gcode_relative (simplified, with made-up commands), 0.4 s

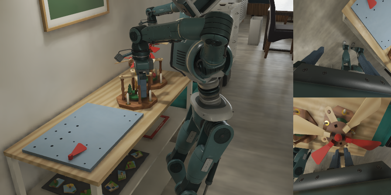R 138 -739 1075, -7 1 -100, -16 -99 0, 14. L 329 256 1158, 0 0 -100, 0 -100 0, 110. Base. Camera 428 1312 1613, -10 -90 -42, -99 12 -3

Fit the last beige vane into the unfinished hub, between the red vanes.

T1 G91 G1 X0.6 Y-0.1 Z-2.8 A0.0 B0.0 C0.0 S0.0
